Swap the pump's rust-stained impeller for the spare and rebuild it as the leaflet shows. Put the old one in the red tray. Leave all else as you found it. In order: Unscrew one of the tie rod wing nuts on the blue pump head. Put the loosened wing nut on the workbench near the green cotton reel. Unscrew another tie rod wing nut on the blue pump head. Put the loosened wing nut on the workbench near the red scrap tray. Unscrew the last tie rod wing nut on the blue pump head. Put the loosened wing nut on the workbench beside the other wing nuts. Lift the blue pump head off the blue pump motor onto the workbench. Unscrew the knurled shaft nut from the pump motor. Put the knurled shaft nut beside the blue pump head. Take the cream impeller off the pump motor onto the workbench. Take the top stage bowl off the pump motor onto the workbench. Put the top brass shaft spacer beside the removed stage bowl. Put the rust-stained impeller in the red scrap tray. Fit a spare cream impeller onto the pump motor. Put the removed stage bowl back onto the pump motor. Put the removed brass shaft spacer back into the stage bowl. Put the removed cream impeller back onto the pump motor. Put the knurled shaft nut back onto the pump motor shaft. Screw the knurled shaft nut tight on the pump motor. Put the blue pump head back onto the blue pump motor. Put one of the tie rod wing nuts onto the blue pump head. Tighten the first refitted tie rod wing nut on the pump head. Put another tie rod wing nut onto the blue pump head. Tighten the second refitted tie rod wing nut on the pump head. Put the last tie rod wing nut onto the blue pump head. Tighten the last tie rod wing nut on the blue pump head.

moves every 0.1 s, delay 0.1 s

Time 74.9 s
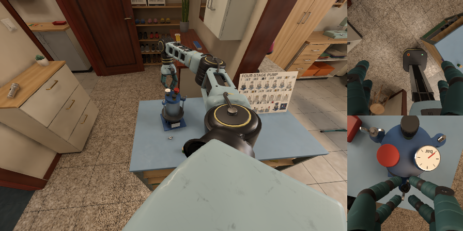C550 R492613404506597475414492449010t519487631i519514631m481513631r481486632e531560353 L391537249500600500555500583112t519566631i519434631m481434631r481566631e418501180 E443550

R500499498495426519500
R501499498495426519500
R501499498496429518500i500497499
R501499498497448514500i500496499r500503498
R500499498498469508500
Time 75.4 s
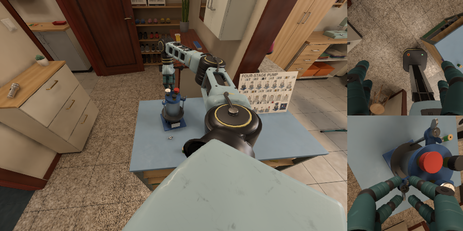C550 R492613403506597475489475404010t519487631i519514631m481513631r481487632e531560353 L391537249500600500555500583112t519566631i519434631m481434631r481566631e418501180 E443550

R500499499
Ri500497499
hold
hold
Rr500501500
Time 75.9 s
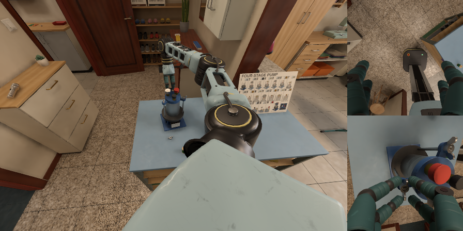C550 R492613404507596475517474405008t519487631i519512631m481513631r481489630e531560353 L391537249500600500555500583112t519566631i519434631m481434631r481566631e418501180 E443550

R500497498501501500500r500501500
R501489498501506499500r500500501
R501481498501514497500
R501481498502534491500i500498499r500499500
R500487497504553486500i500501500r500499500
R500494498505568482500i500502501
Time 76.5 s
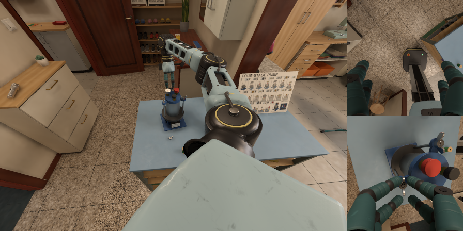C550 R492608403506597475496475403006t519487631i519510630m481513631r481489631e531559353 L391537249500600500555500583112t519566631i519434631m481434631r481566631e418501180 E443550

R500497498505575480500r500499500e498497499
R501499498505578480500
R501499498505579480500i500501500
R501499498505580479500
R500499498506580479500
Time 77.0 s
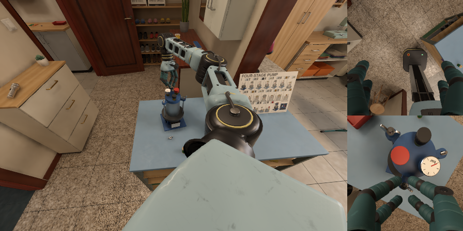C550 R492608403506597475407496463008t519487631i519512631m481513631r481487631e531558353 L391537249500600500555500583112t519566631i519434631m481434631r481566631e418501180 E443550

R500499498506580479500
R500499498506580479500
R501499498506580480500
R501499498506579480500e499498501
R501499498506579480500
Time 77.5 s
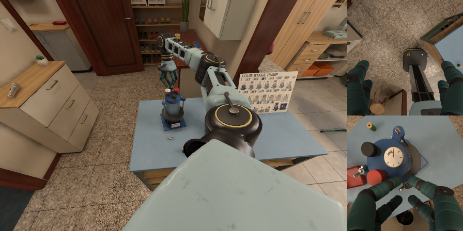C550 R492608403507597475426522564009t519487631i519513631m481513631r481487631e531559353 L391537249500600500555500583112t519566631i519434631m481434631r481566631e418501180 E443550

R500500498505576481500
R500509498504562484500
R500517498503540490500
R501517498500502499500
R501511499498468509500
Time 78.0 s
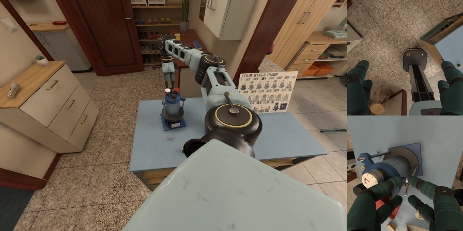C550 R492612403507597475491526596009t519487631i519513631m481513631r481487631e531559353 L391536249500600500555500583112t519566631i519434631m481434631r481566631e418501180 E443550

R501504498496443515500
R500500498496432518500
R500499498495427519500
R500499498495426519500r500502500e498498500
R500499499495426519500i500498500
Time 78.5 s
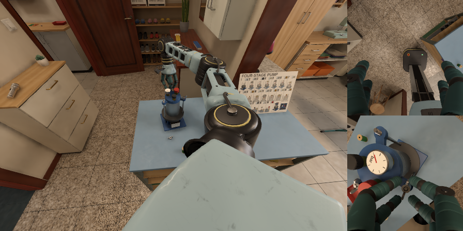C550 R492613403507597475418519553010t519487631i519514631m481513631r481486631e531560353 L391536249500600500555500583112t519566631i519434631m481434631r481566631e418501180 E443550

R500499499495426520500
R500499498495426520500i500497499r500503499
R500499498495425520500i500496499r500504499
R501499498495425519500
R501499498495425519500i500496499r500504499
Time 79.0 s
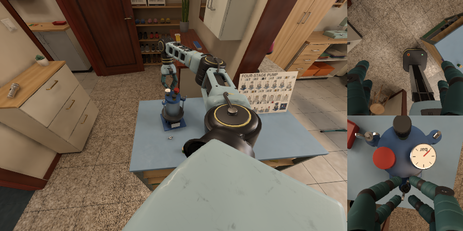C550 R492613403506597475406497467010t519487631i519514632m481513631r481486632e531560353 L391537249500600500555500583112t519566631i519434631m481434631r481566631e418501180 E443550

R501499498495426519500r500504499
R500499498495426519500i500496498e498496500
R500499498495426519500
R501497498496430518500r500503499
R501489499
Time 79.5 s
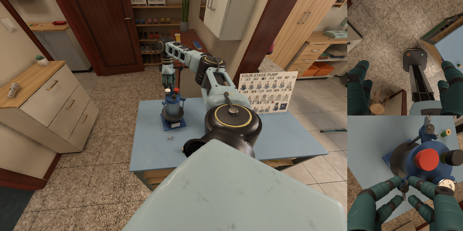C550 R492613403506597475479476405008t519487631i519512631m481513631r481488631e531560353 L391537249500600500555500583112t519566631i519434631m481434631r481566631e418501180 E443550

R501480499499483505500
R500481499502520495500r500502499
R500487498503549487500i500501501r500501499
R500494497505567482500i500502501r500499500
R500497497505576480500r500498501
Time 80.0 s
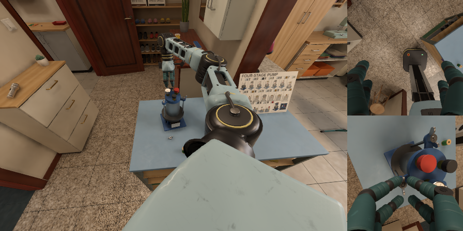C550 R492607404506597475469478408007t519487631i519511631m481513631r481490630e531558353 L391536249500600500555500583112t519566631i519434631m481434631r481566631e418501180 E443550

R501499498505578480500
R501499498505579480500
R501499498506579480500i500501500r500499500e499498501
R500499498506580479500
R500499498506580479500
